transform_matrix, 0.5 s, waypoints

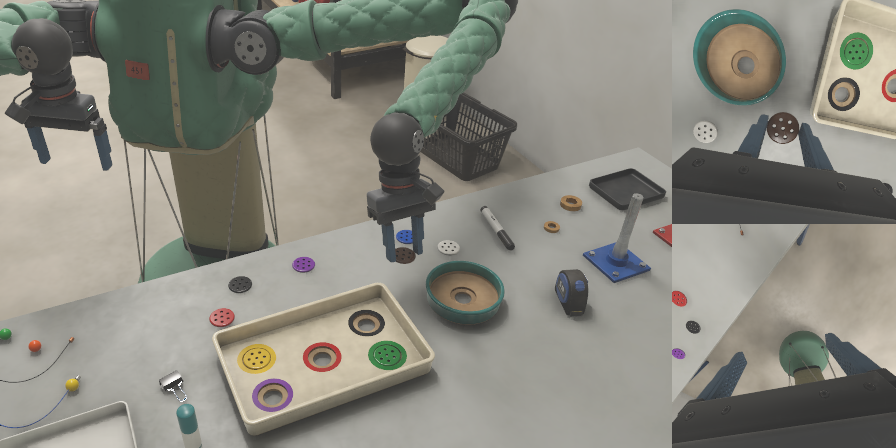R 637 73 228, 0 0 -100, 0 -100 0, 110. L 611 666 88, 21 14 -97, 57 -82 1, 44. Camera 1531 730 852, -78 -16 -61, -20 98 -1
right matrix: 1.000 0.000 -0.002 0.637 0.000 -1.000 -0.002 0.073 -0.002 0.002 -1.000 0.228; gripper: 0.110
left matrix: 0.793 0.572 0.211 0.611 0.555 -0.820 0.140 0.666 0.253 0.006 -0.967 0.088; gripper: 0.044

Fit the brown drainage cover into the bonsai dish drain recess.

right matrix: 1.000 0.001 -0.003 0.637 0.001 -1.000 -0.002 0.073 -0.003 0.002 -1.000 0.228
left matrix: 0.792 0.573 0.212 0.630 0.554 -0.819 0.146 0.771 0.257 0.001 -0.966 0.081; gripper: 0.039
